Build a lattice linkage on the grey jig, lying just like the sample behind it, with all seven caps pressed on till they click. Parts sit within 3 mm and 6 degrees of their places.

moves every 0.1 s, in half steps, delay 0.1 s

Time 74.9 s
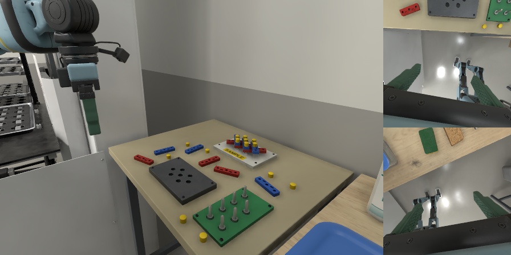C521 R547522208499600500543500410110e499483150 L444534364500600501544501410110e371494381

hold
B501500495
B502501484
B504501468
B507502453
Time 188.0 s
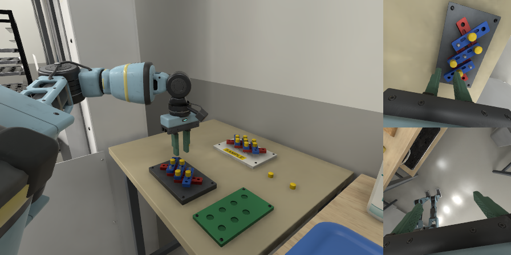C521 R524521159499600501500501400110e456483127 L490575409500600499419500441027e414518396

L511500624
L513500623
L512504618503500500500
L510518597
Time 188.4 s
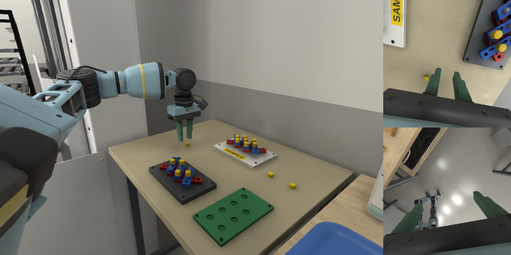C521 R524522159499600501500501400110e456483127 L492575435500600499419499441027e425522399

L509534572
L505540542
L501540517
L499524506
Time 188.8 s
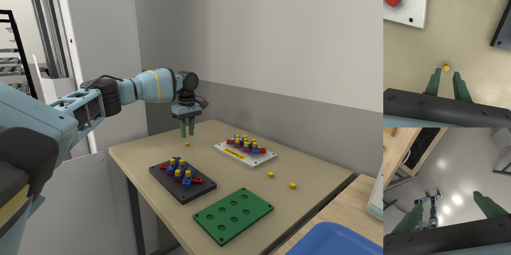C521 R524522159499600500500501400110e456483127 L494581451500600499419499441027e436528400

L500508500
hold
L500500500
L500502500
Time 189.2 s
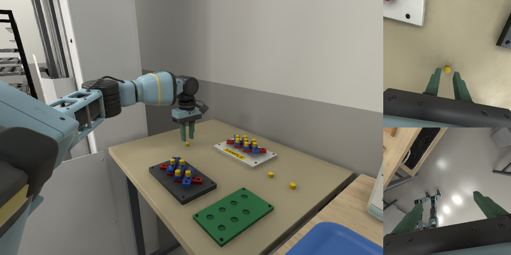C521 R524522159499600501500501400110e456483127 L494584451500600500419500441027e436529400

L502514499
L500526497
L500528497
L500522500
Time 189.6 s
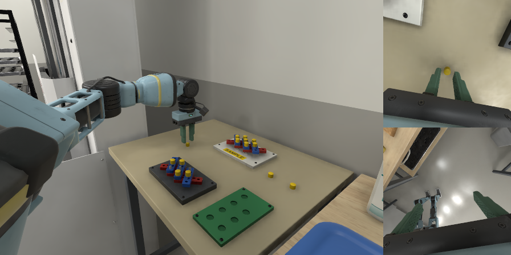C521 R524522159499600500500500400110e456483127 L494587451500600500419500441027e436529400

L500514500
L500506500500500500473
hold
hold
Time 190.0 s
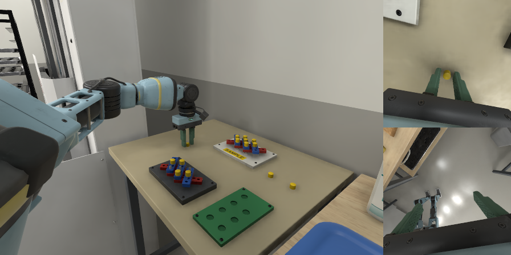C521 R524522159499600500500500400110e456483127 L494590451500600500419500441024e436529400

hold
L500496500
L500480500
L500460497
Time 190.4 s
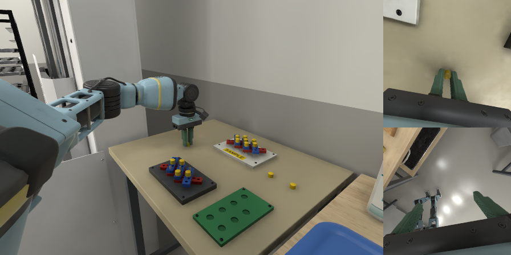C521 R524522159499600500500500400110e456483127 L494590451500600500419500441015e436529400

L499438488
L495426474
L489442447e453476496
L482468420e435468492
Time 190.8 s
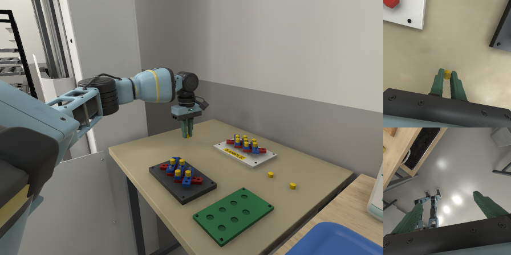C521 R524522159499600500500500400110e456483127 L494578448500600500419500441015e434526400

L477490393e423464487
L473498379e422466482
L472500371e431472481
L474500373e441476480
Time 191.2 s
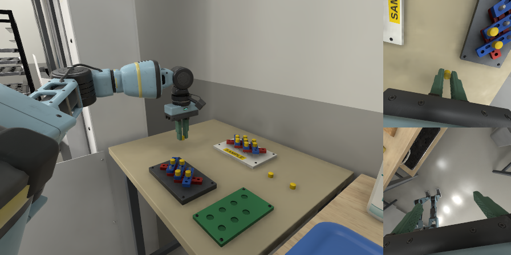C521 R524521159499600500500500400110e456483127 L489573428500600501419501441015e418519397

L473502376e452480482
L475502385e462486484
L481502411
L489502440
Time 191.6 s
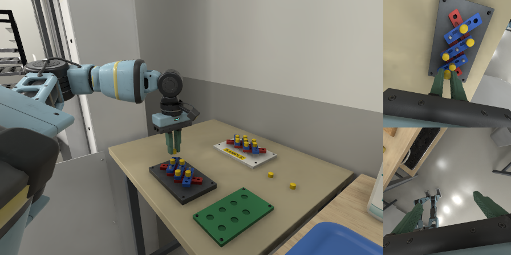C521 R524522159499600500500500400110e456483127 L484574402500600501419501441015e407515393

L495502471
hold
L500500500
hold
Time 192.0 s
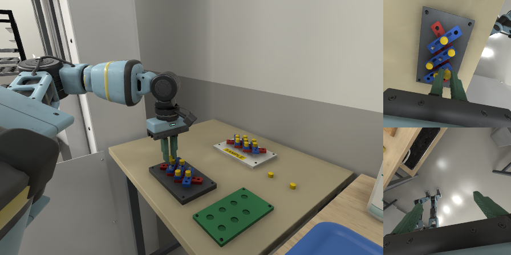C521 R524522159499600500500500400110e456483127 L482574394500600500419500441015e405514392

L500502500
L500510500
L500518500
L500520500
L500518500
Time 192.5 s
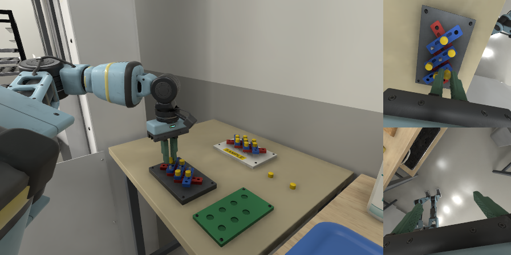C521 R524522159499600500500500400110e456483127 L482576394500600500419500441015e406514393

L500516500
L500516500
L500516500
L500516500
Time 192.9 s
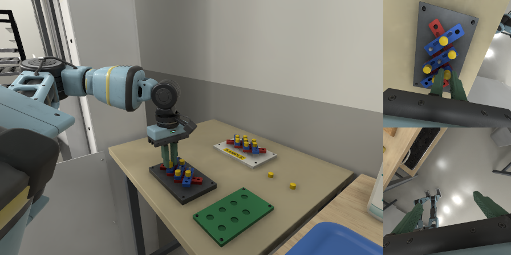C521 R524522159499600500500500400110e456483127 L482579394500600500419500441015e406514393

L500516500
L497518500
hold
L500516500
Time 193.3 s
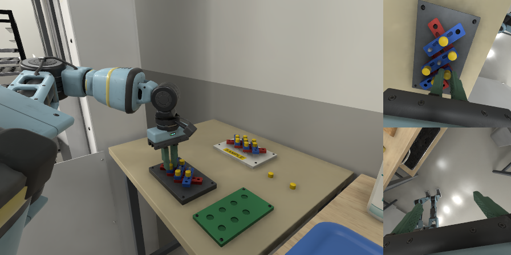C521 R524522159499600501500501400110e456483127 L482581394501600501419501441015e406514393

hold
hold
hold
L498508501
L498500501498500501510
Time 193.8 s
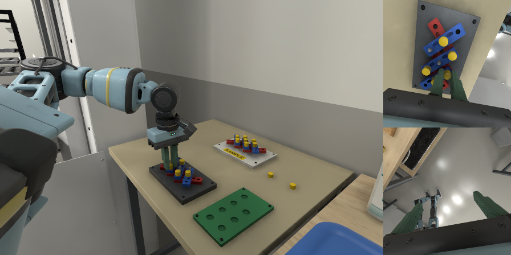C521 R524522159499600501500501400110e456483127 L482581394500600501419501441015e406514393

L500500500498500501509
L500498500
hold
L500496500
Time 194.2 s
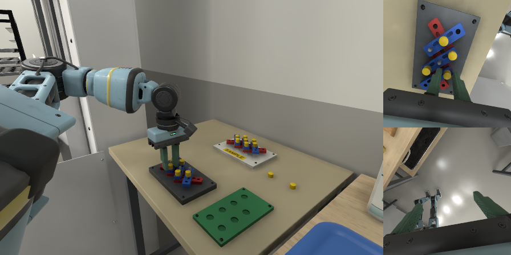C521 R524522159499600500500500400110e456483127 L482581394500600500419500441024e406514393

L500486500
L503474500
L523472500e516514510
L548480500500500500503
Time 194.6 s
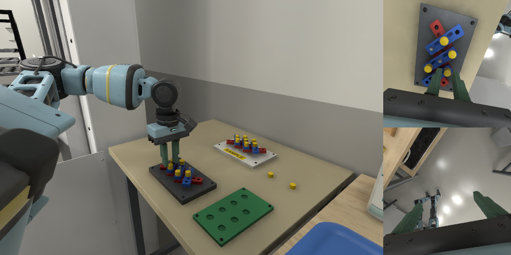C521 R524522159499600500500500400110e456483127 L482577394500600500419500441024e406513393

L581490502
L605500501
L618502498
L621502499
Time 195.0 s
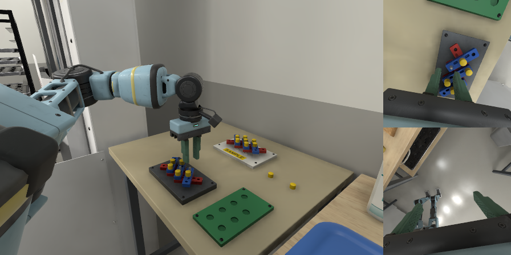C521 R524522159499600500500500400110e456483127 L501575394500600500419500441027e421520398

L621502501
L621500501
L622500500
L622500500e627542464
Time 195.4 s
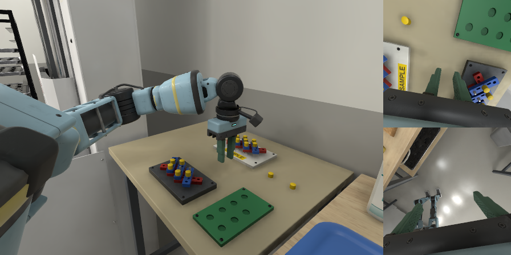C521 R524522159499600500500500400110e456483127 L527575395499600499419499441027e448534399

L622500500e624522453
L618502501
L596516503
L571530503503502498500
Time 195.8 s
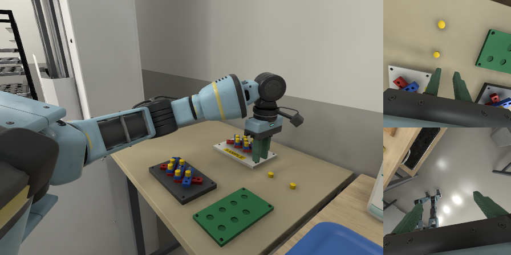C521 R524522159499600500500500400110e456483127 L552576394499600499419498441027e476541389

L539538505
L515536503
L504522505
L501508502
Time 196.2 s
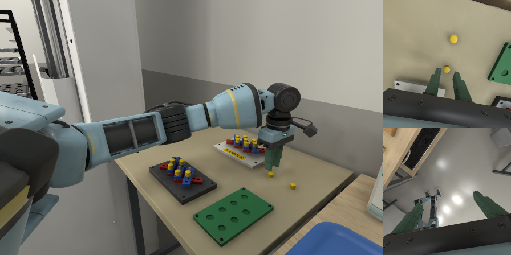C521 R524522159499600500500500400110e456483127 L559583394499600500419499441027e485543383

hold
hold
L498514501
L498526501
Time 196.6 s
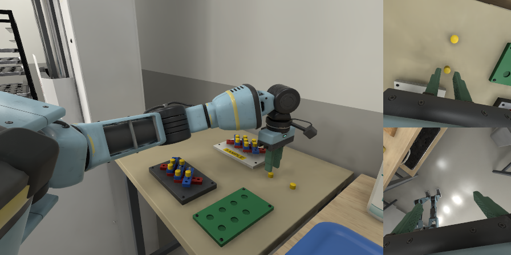C521 R524522159499600501500501400110e456483127 L559584395500600500419500441027e485543383

L500528500
L502522499
L500514500
L500506500500500500473
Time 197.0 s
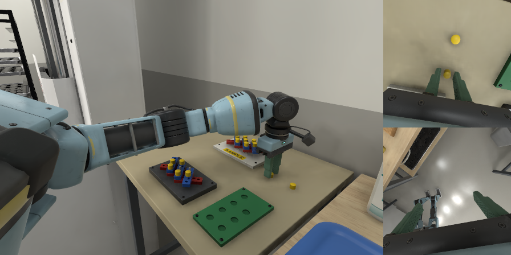C521 R524522159499600501500501400110e456483127 L559589395500600500419500441027e484545383

hold
L500500500
hold
L500496500
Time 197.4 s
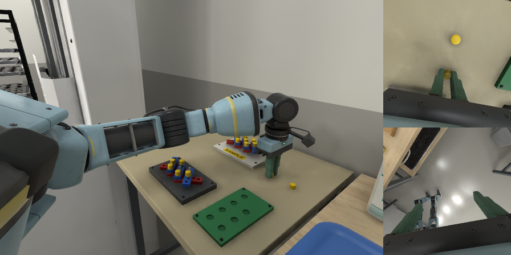C521 R524522159499600501500501400110e456483127 L559589395500600500419500441015e484546383

L500478500
L498458501
L487436500
L469426499
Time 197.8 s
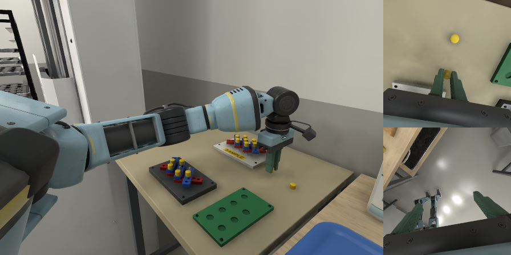C521 R524522159499600500500500400110e456483127 L559583395500600500419500441015e484544384

L436444497
L405472496e410488553
L382492496e381482559
L368498494
